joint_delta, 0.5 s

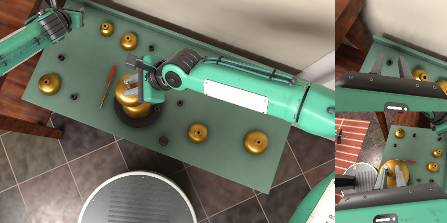R joints 101 29 -118 104 125 -32 -47, 542 14 274, -7 64 -77, 99 11 -1, 20. L joints 72 27 -107 57 51 -29 57, 837 257 68, 64 -4 -77, -6 -100 0, 36. Torso joints 692. Base. Camera 368 -99 1081, 14 1 -99, 9 -100 1

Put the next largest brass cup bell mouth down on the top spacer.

R392475476440460557450480 L478479498457503524493500 B500500500
